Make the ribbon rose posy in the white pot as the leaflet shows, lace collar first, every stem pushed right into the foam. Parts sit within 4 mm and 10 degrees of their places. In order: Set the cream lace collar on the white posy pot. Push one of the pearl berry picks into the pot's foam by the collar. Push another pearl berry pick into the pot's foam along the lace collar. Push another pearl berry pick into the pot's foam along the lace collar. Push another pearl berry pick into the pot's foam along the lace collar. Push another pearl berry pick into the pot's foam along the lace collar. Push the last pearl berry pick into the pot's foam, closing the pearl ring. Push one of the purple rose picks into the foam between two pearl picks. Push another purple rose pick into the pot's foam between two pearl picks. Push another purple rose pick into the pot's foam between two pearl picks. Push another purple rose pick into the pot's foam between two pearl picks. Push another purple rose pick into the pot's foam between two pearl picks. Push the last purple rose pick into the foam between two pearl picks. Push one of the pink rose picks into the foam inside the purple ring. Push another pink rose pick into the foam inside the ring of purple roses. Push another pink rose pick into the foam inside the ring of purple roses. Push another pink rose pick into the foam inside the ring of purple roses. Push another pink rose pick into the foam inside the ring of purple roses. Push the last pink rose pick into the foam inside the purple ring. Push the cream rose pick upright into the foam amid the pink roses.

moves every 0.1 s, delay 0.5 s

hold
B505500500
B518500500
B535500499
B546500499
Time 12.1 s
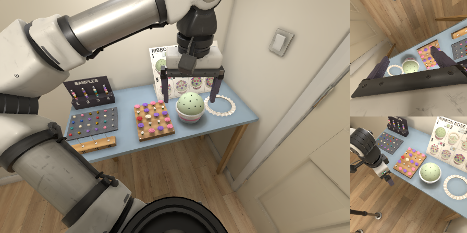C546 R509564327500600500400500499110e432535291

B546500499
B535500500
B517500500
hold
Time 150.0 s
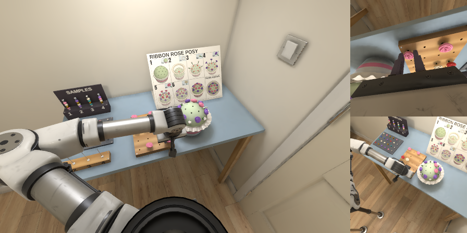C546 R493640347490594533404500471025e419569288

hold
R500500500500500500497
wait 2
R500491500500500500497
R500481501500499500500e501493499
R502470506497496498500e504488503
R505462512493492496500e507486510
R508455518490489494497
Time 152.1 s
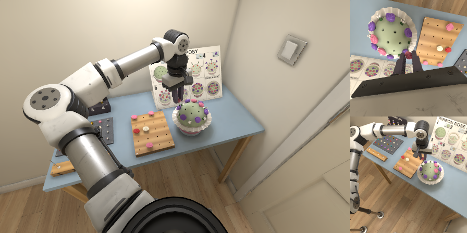C546 R503602371504600499423503437017e437556310

hold
hold
R501504498
R503508496501499500500
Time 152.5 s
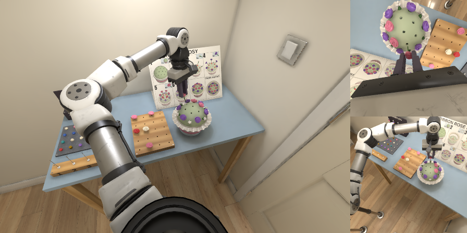C546 R509604383512598488431500427017e447560320

R504510495
R504509496
R505510496
R505511496
R505511495
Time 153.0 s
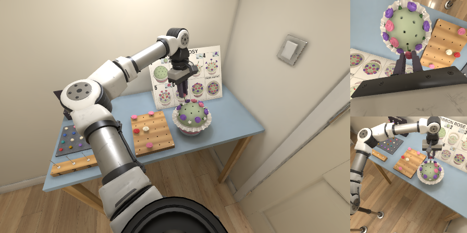C546 R509604383513598488432500427017e447560320

R504510496
R503506497
R501503499
hold
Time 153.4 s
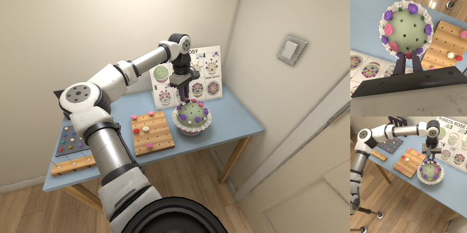C546 R511609381513599489432500426017e446562319

hold
R500500500500500500500
hold
hold
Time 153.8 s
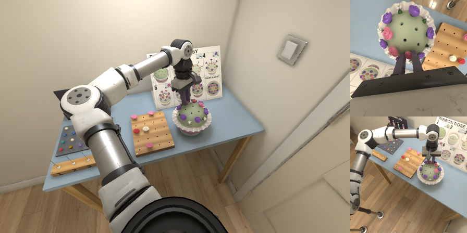C546 R513612380513599489433501426017e445563319

hold
R500500500500500500516
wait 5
R499497501
R495491504
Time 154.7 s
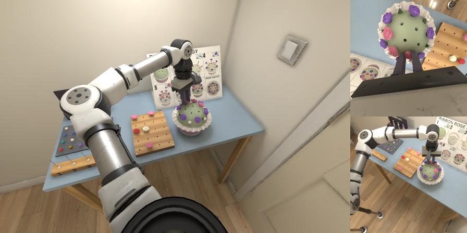C546 R512612380512599490433501426018e445563319

R486489507501499503503
R472497510505496508500
R460508511508493511500
R452518510509492513500
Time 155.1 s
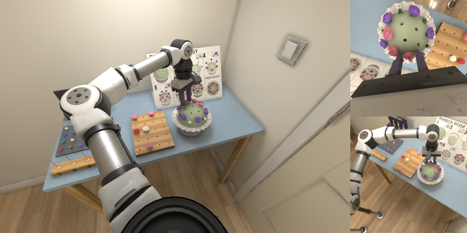C546 R512612380512599490433501426033e445563319

R451524509509492513500
R452528508509493513500
R455529508509493512500
R457529507509493512500
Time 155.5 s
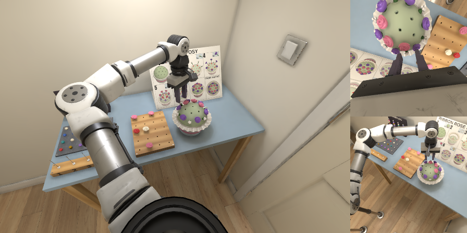C546 R505610383506600494435499424036e445561318

R461529507508493511500
R467527506507494510500
R474522505505496508500
R486512503503498505500
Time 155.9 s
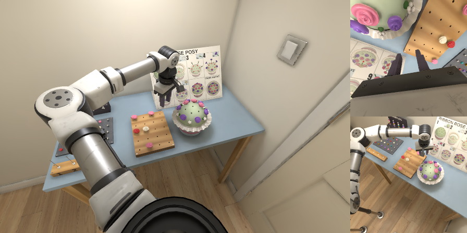C546 R488619386490599505443498418036e438560312

R495504501
hold
R500500500
hold
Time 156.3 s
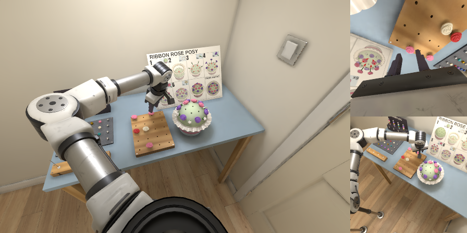C546 R470631389473595514452500412036e434561308

hold
R500507499
R500514499
R500516499
R500513500
R500507500
hold
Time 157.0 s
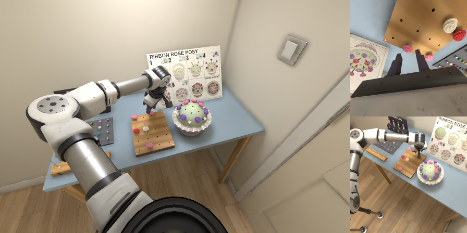C546 R468633389470594516453500412036e434562308

hold
R500500500500500500497
hold
hold
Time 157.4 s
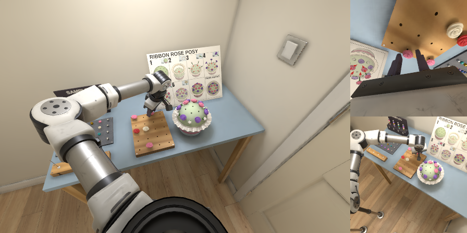C546 R468639389470594516453500412036e434565309

R500500500500500500497
hold
R500500500500500500497
hold
R500500500500500500497
